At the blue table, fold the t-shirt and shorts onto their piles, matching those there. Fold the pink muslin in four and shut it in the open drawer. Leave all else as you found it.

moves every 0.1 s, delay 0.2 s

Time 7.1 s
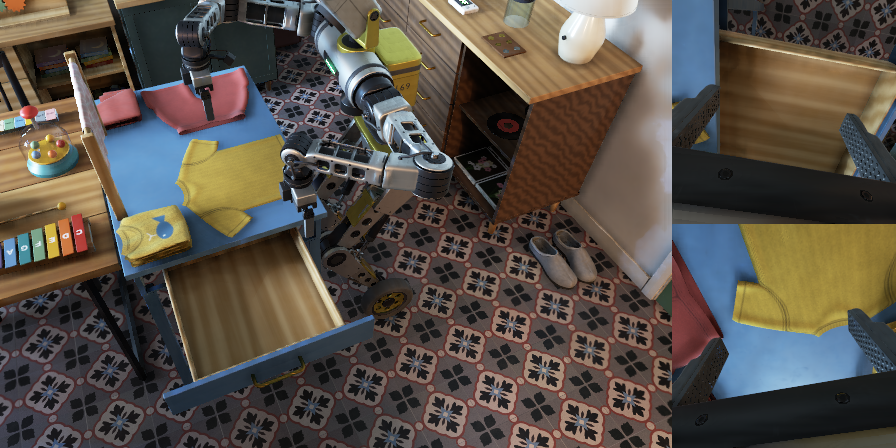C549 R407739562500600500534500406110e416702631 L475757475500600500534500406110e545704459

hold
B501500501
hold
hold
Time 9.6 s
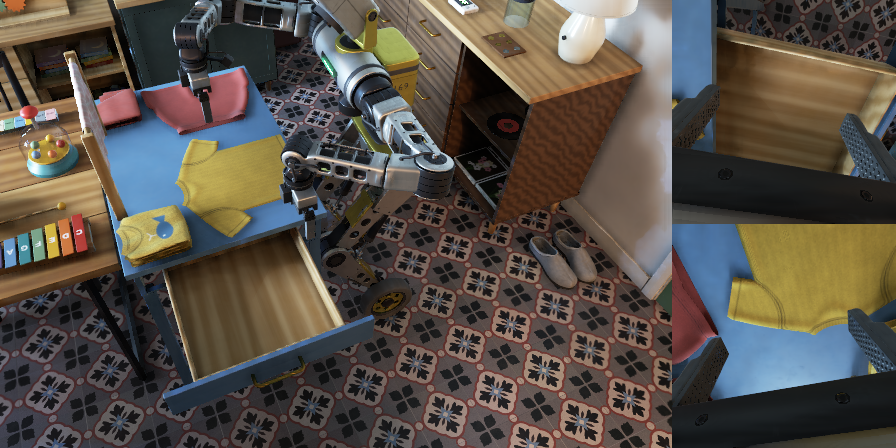C549 R407739560500600500535500407110e414702629 L475757474499600501537501407110e546706459

L499504498503495502500e505509500
L499506498504495502500e503511500
L497507498505495502500e503514499
L495509499506495502500e501515499
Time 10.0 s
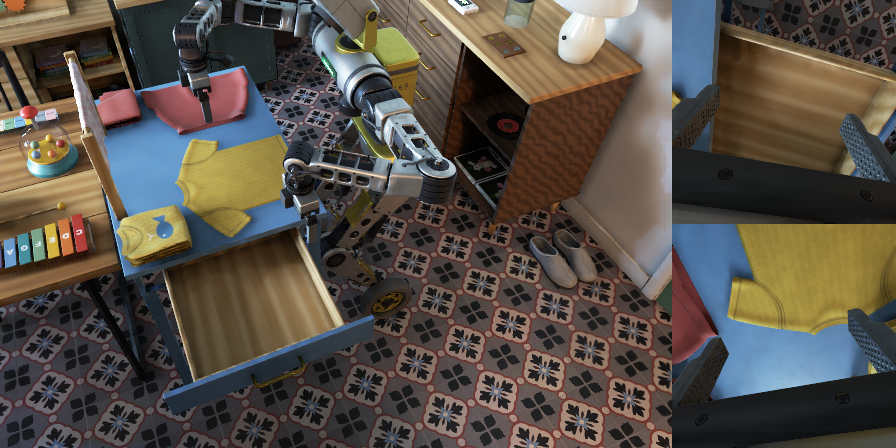C549 R407739560500600500535500407110e414702629 L475759473497600506543507410110e548709459

L493510500506495502500e501516499
Re501500500 L492511503507495502500e498520499
L490511505508495502500e495522498
L486511507508496503500e490521498
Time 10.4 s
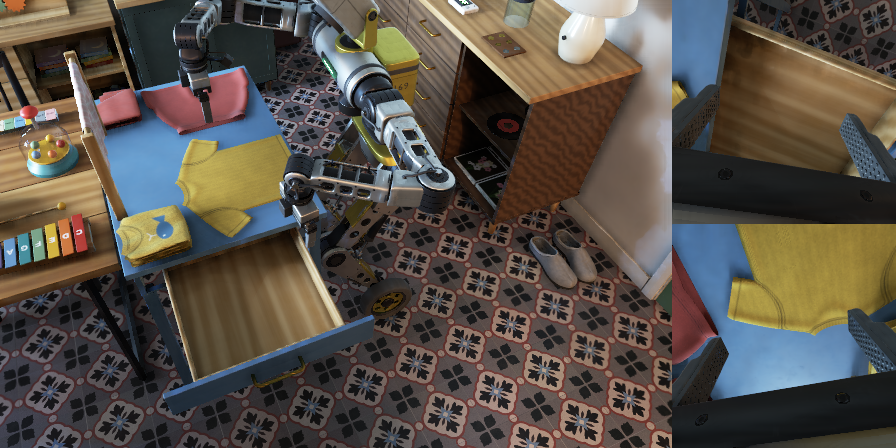C549 R407739560500600500536500407110e414702630 L472764473493599515550517415110e548717458

L484511509507497502500e488520498
L481510511507499501500e484518497
L479510513506500501500e480517498
L478509515505501501500e479514498
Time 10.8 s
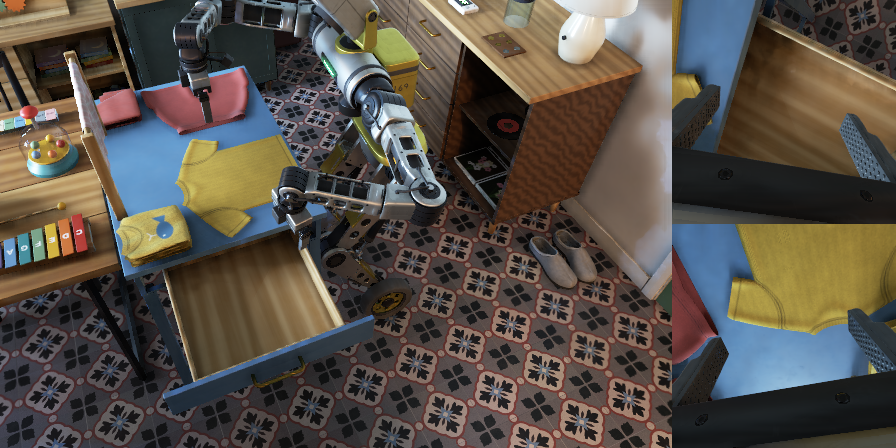C549 R407739560500600500535500407110e414703629 L465769477490596527553528420110e542726458

L477509517505502500500e475511498
L475506518503503500500e472508498
L475504518501503500500e471504499
L476502517500504499500e470499499
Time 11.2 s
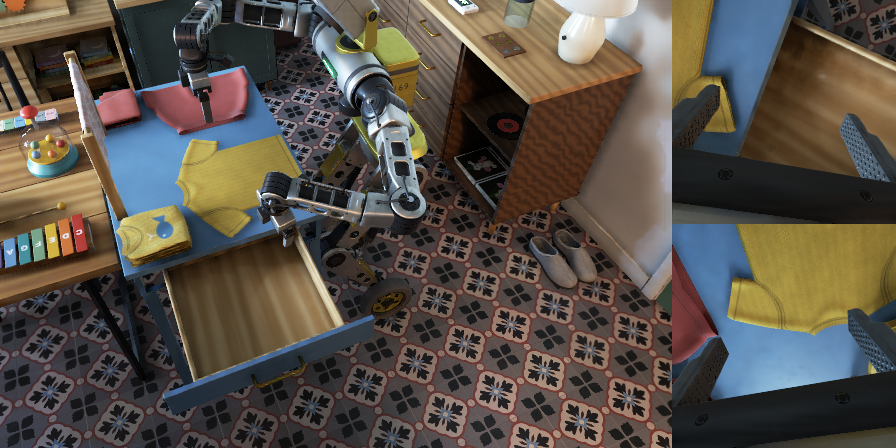C549 R407739560500600500535500407110e414702630 L455772485491594533550533420110e531731457

L477501516499505499500e469496500
L478499515497505499500e469493501
L480498513495504498500e469489502
L481497510493504498500e472484502
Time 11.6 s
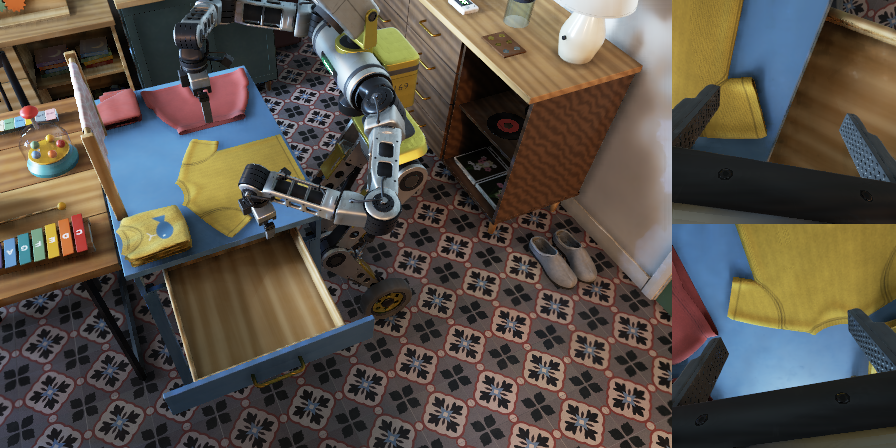C549 R407739560500600500535500407110e414702629 L445773492495595532545531416110e517730457

L483496507493504499500e475484503
L484495504492503499500e477483504
L486495501492502499500e480480504
L488494499492502499500e483480504
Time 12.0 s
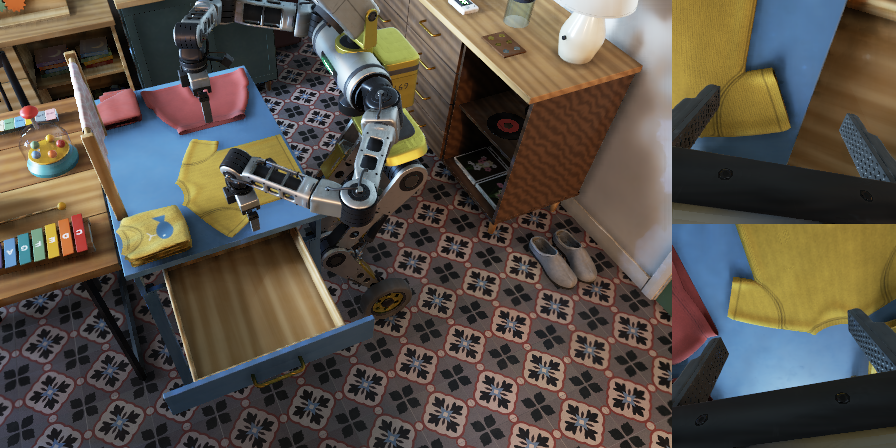C549 R407739560500600500535500407110e414702630 L437771496499598521541520411110e505723459

Re500500501 L490494498492501500500e485482505
L491494497492501500500e487484505
L492494496493501500500e489484505
L493495495494500500500e492487504
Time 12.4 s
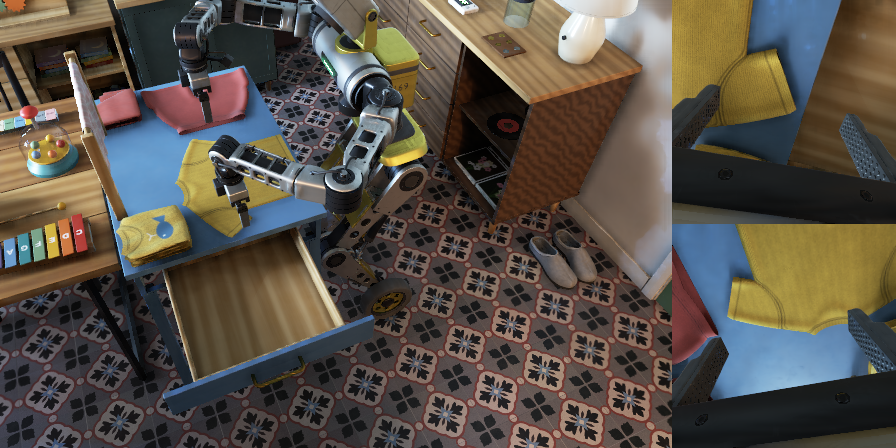C549 R407739560500600500536500407110e414702630 L432768495500600509539508408110e498715461

L495495496495500500500e495490503
L497496497496500500500e495491503
L498498498497500500500
hold
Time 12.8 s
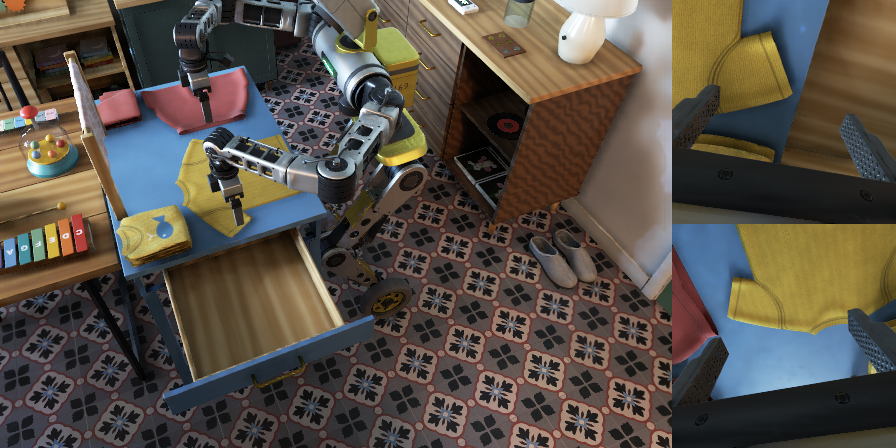C549 R407739560500600500535500407110e414702630 L430766493500600501539501408110e495710462

L500500500
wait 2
R510503496500500500494e501496499 L499502500500500500494
R520507492500500500487e502492497 L499504500500500500488
R526509490e502494494 L499506499
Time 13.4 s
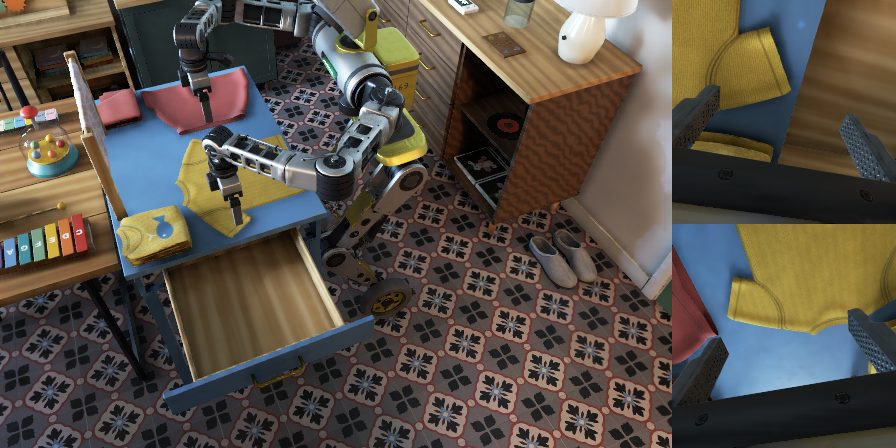C549 R407739560500600500535500406110e414702629 L429766493500600500539500408106e495710463

R529510488500499500494e501500490 L499507499500500500494
R533512487 L498508500
R537514486500499500493 L498509500500500500494
R540516485 L498509500
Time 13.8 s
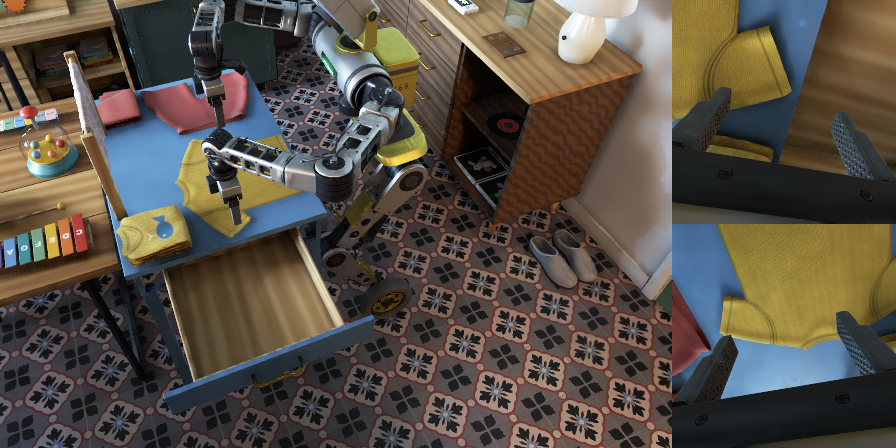C549 R419743555499600500536500407091e415701625 L429769493500600500539500408092e494711463

R541517483500500499494 L498509500500500500494
R542518483 L499510500
R543520483500499500494 L499511500500500500494
R543522483 L499511500
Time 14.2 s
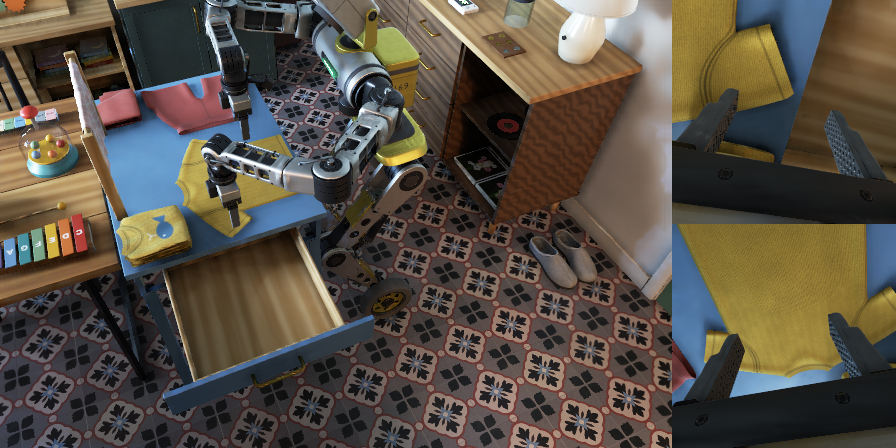C549 R437751548500600500537500407078e416703615 L428773493500600500539500408080e493713463

R542524484500500500493 L499511500500500500494
R540526485 L500510500
R537526485499499499494 L500510500500500500494
R533527487 L499509499
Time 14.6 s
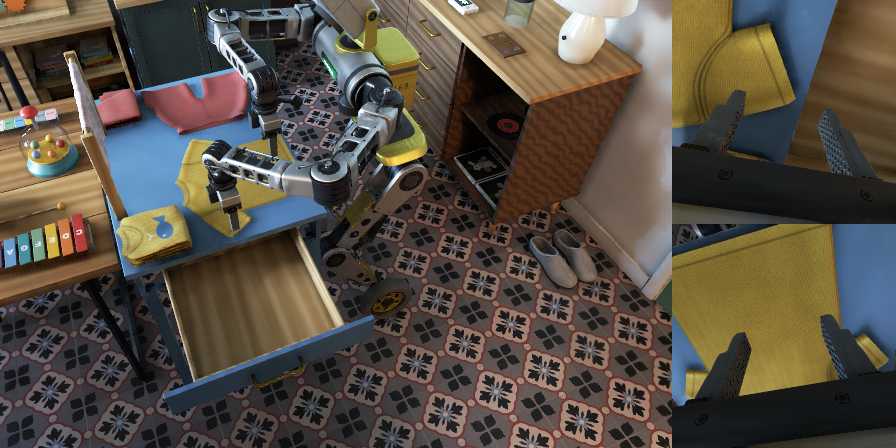C549 R456761540499600501537501407065e421707601 L428778493500600500539500408068e493715463

R529529489500499500493 L499509499500500500494
R523530491 L500508500
R517529493500500500494 L500507500500500500494
R510527496 L500506500
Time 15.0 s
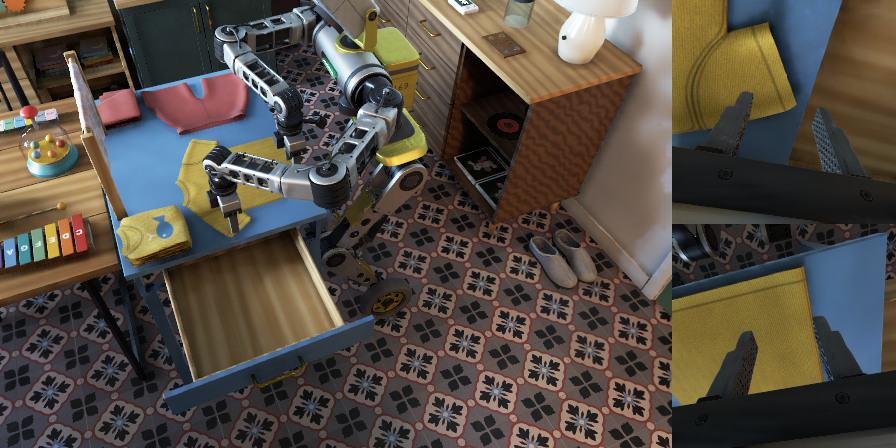C549 R470774535500600501539501408052e427713590 L427782493500600500539500408056e492716464

R505523498499499500500 L500505500
R502514499 L500503500
hold
hold
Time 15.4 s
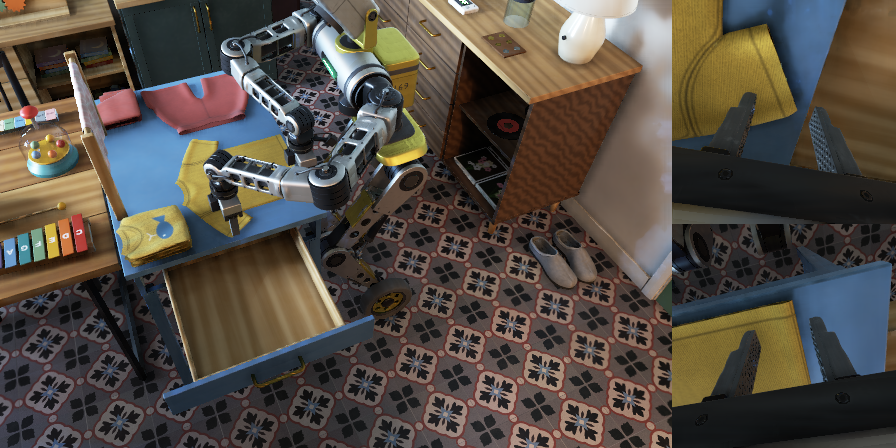C549 R474785533500600500539500408046e429718588 L427785493500600500539500408050e492717464

hold
hold
R500504501 L499504501
R501508502 L498508501
R501509502 L498509502
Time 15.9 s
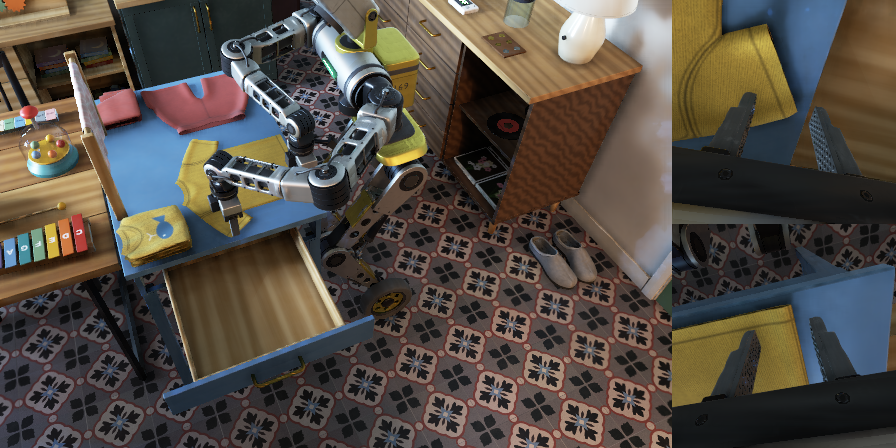C549 R474786533500600500539500408046e429718588 L427785493500600500539500408050e492718464

R501508501 L498508502e498499501
R501506501 L499506501
R501504500 L499504500
R500503500 L500504500
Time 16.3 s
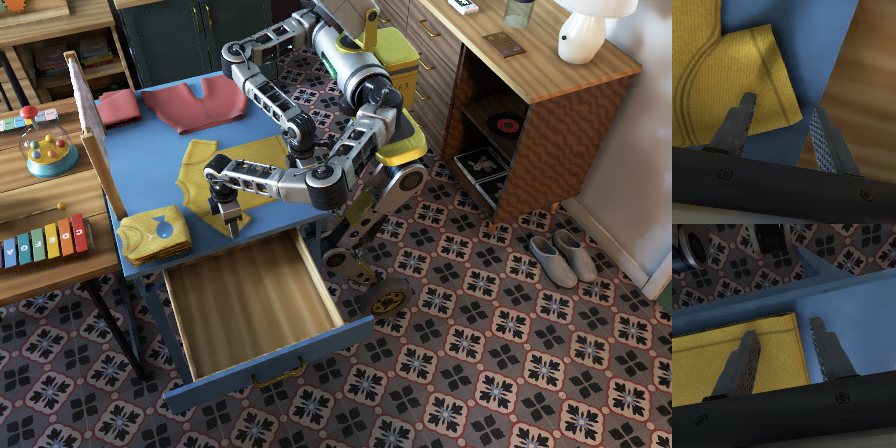C549 R474789534500600500539500408046e429720588 L427789493500600500539500408050e491718464

R500503500 L500503500
R500503500 L500503500
R500503500 L500503500
hold
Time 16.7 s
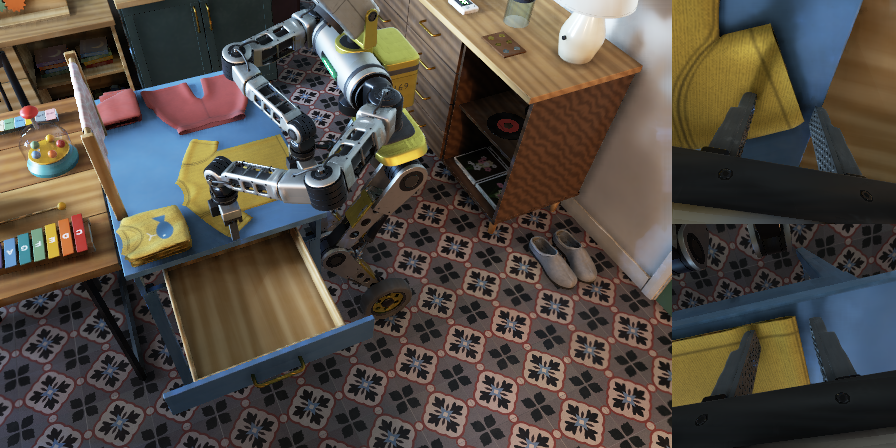C549 R474790534500600500539500408046e429721588 L427790493500600500539500408050e490719465

hold
R499502501500500500494 L500501501500500500494
R499502502500500500489 L499501502500500500488
R498502503 L498501503
R498502503500500499494 L499501503500500500493
